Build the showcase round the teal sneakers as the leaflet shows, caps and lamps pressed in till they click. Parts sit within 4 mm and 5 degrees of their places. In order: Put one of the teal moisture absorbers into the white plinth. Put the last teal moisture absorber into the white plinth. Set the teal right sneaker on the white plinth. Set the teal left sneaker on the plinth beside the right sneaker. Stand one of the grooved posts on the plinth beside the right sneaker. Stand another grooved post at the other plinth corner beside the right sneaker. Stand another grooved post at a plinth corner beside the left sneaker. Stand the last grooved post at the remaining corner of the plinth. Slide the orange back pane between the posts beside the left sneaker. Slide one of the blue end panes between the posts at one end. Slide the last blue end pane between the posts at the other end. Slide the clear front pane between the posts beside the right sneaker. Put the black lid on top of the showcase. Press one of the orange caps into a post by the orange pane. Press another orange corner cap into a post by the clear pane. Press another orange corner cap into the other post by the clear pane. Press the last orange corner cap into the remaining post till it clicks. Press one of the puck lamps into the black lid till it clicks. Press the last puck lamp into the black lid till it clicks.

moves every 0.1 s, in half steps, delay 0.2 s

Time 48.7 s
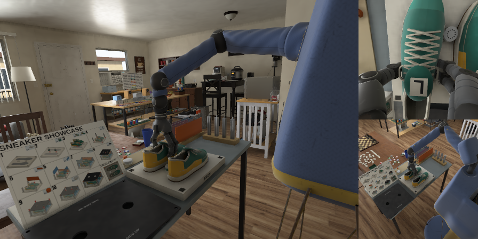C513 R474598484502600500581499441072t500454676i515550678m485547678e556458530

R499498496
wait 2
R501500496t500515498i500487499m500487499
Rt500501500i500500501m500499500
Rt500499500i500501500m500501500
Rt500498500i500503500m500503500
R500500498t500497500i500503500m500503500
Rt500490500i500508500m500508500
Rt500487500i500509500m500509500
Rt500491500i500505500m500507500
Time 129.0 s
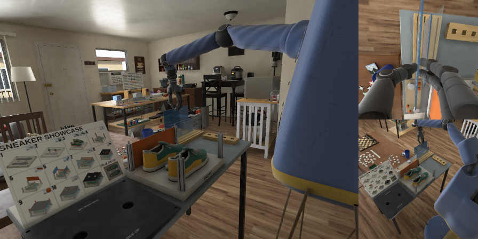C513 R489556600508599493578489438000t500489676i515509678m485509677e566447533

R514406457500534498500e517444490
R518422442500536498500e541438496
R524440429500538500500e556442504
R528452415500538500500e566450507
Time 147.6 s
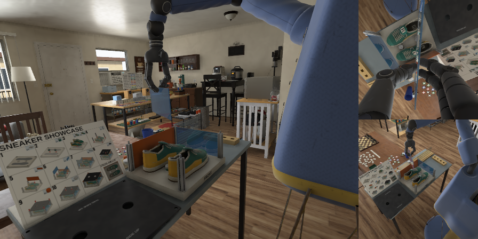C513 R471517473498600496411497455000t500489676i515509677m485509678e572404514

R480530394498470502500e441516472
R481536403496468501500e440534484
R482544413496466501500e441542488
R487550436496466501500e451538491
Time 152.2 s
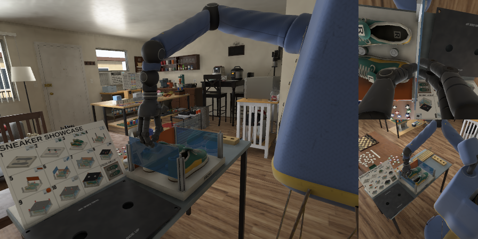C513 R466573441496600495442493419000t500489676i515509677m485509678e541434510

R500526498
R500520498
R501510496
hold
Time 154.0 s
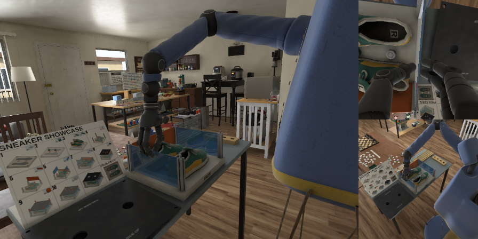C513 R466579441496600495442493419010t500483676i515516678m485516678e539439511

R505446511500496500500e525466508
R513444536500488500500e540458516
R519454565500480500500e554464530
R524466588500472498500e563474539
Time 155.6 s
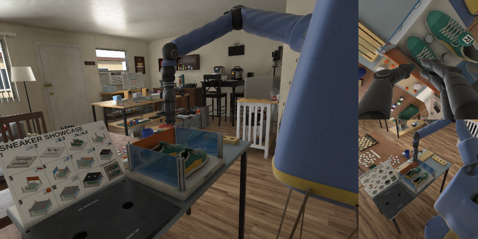C513 R485562510501600493511493401011t500482677i515516678m485516678e583430535

R529498601504468501500e530516516
R526498603502468500500e528518516
R526498603502468500500e524526517
R528502603502468498500e522524515
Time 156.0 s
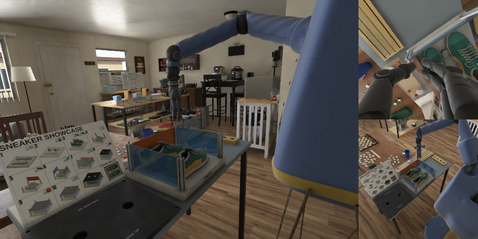C513 R491562533501600493535493406011t500482677i515516678m485516678e592434540

R528502603504468499500e513512508
R528504603504468501500
R529504601502468500500e509526511
R529506601502468500500e505530511
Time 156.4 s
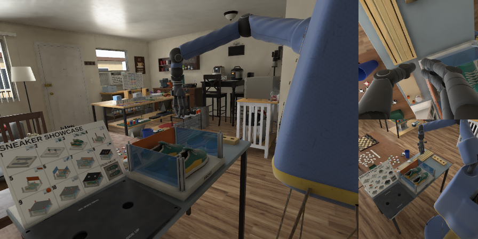C513 R497563555503600494556494417011t500482677i515516678m485516678e597437542

R529512601502468500500
R527514601504468501500
R523518586504472501500e493536509
R519528567504478501500e488548513
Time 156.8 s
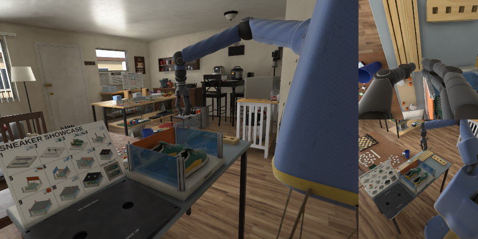C513 R503566578504600495574494433011t500482677i515516678m485516678e597441544

R513536540502488500500
R506536515502494500500
R500526500
R501512496
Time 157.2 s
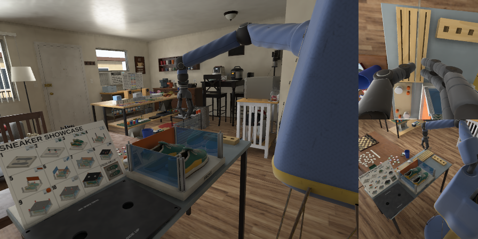C513 R506574588504600496581494442011t500482677i515516678m485516678e596448546

R501502496
R501498496
hold
hold
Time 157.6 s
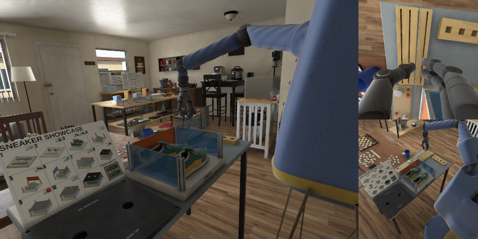C513 R506576588504600496581495442011t500482677i515516678m485516678e596449546

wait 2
R498512498
R496530499502500500500e489536505
R496534497e493544507
R498526498e497544508
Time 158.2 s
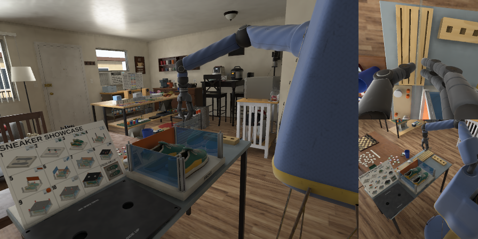C513 R505579588504600497581495442011t500482677i515516678m485516678e596452546

R500518498e493534505
R501516496e492520501
hold
hold
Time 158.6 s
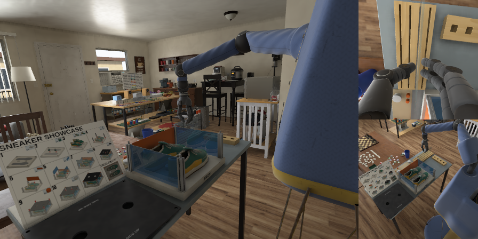C513 R505585588504600497581495441011t500482677i515516678m485516678e596457548

R501496496
hold
Rt500505500i500496500m500496500
Rt500506500i500495500m500495500
Rt500506500m500495500
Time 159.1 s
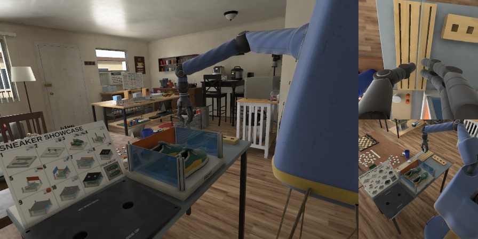C513 R505585588504600497581495442010t500483677i515516678m485516678e596457547

Rt500506500i500495500m500495500
Rt500501500i500498500m500494500
Rt500505497i500496498m500496498
R501490496t500514492i500490495m500490494
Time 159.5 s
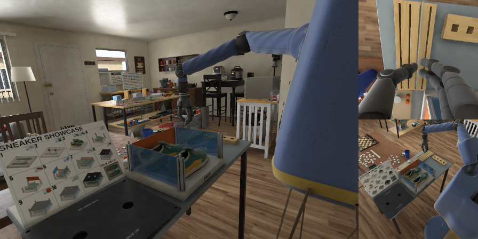C513 R505585588504600497581495442001t500488678i515512679m485511679e596457547

R501468496t500523487i500484492m500484491
R500444498t500524487i500483492m500483491
R501436496m500483492
R501444494t500522488
R501464496
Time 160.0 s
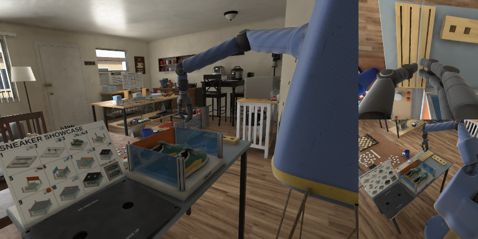C513 R505578588504600497581496441000t500490676i515511677m485510677e597453547

R500486498
hold
hold
R501468494
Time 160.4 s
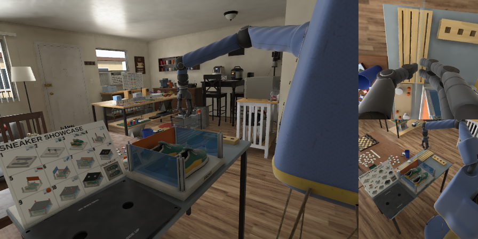C513 R505573588504600497581495442000t500490676i515511677m485510677e598451547

R503438492
R502410484
R505400476
R505392464e508450487
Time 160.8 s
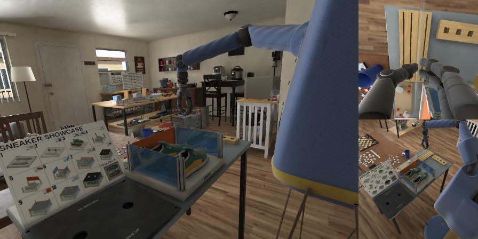C513 R505565588503600497581496442000t500490676i515511677m485510677e600446546

R506398454e509434479
R508404441e509426475
R510412429e517436478
R511424419e517442478
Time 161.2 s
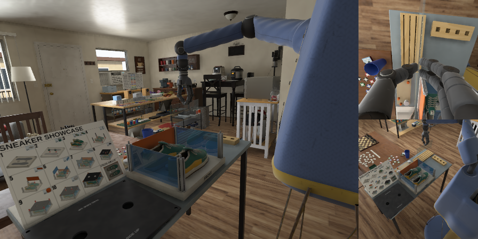C513 R506544580503600498581496442000t500490676i515511677m485510677e605431542

R512434411498502498500e515440476
R513444403e517452480
R516452399498500498500
R515462393e515464482
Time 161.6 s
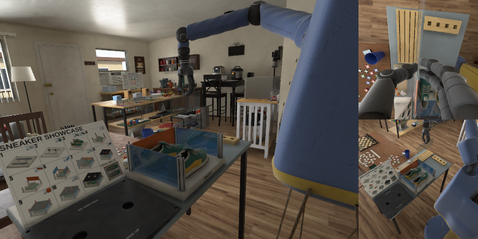C513 R508529563504600498581496441000t500490676i515511677m485510677e611418537

R515470393498500498500e508454475
R515476391499500496500e505466480
R515482389e507484491
R513490389e505492497
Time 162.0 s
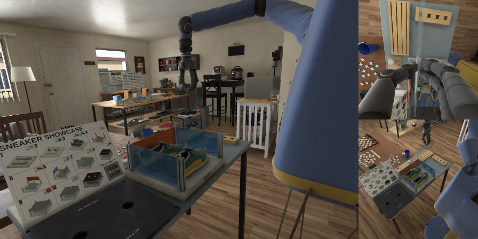C513 R512522541505600499581495441000t500490676i515511677m485510677e615410533

R513494389e500494498
R516498387496500497500e496496497
R516502387e490498497
R514506385e484500496
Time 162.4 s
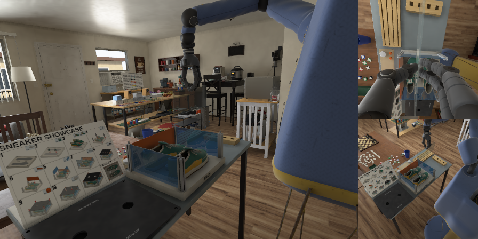C513 R515520519505600499581495441000t500490676i515511677m485510677e616407531

R514508387498500498500e480500497
R516512387e474502496
R515514389e470502496
R515518391496500497500e464502495
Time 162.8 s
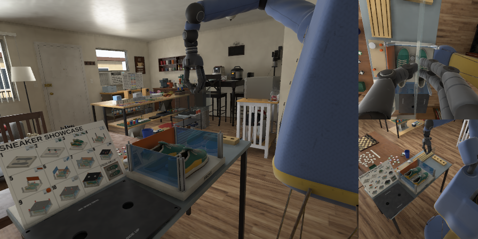C513 R518522495507600499581494441000t500490676i515511677m485510677e612405530

R513522391e457504492
R513526391498500498500e451506491
R513528393e445508490
R514532399e443512492
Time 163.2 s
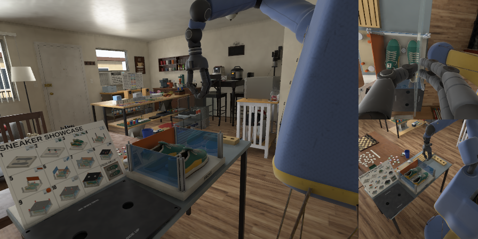C513 R521526473508600498581493441000t500490676i515511677m485510677e602404527

R512534413e447516493
R508536443e458522498
R504534468e473524506
R502522488e489520509
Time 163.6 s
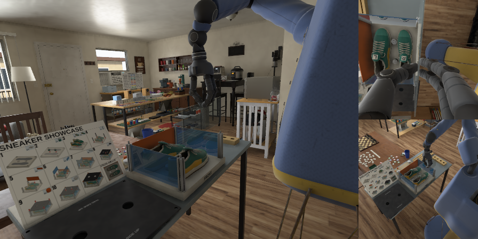C513 R524534454508600499581493441000t500490676i515511677m485510677e590406524

R501508494498500500500
hold
hold
R499498496
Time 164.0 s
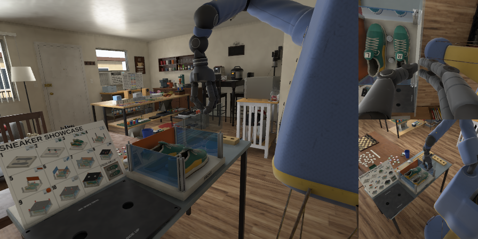C513 R524538452509600498580492441000t500490676i515511677m485510677e587408525

hold
hold
hold
hold
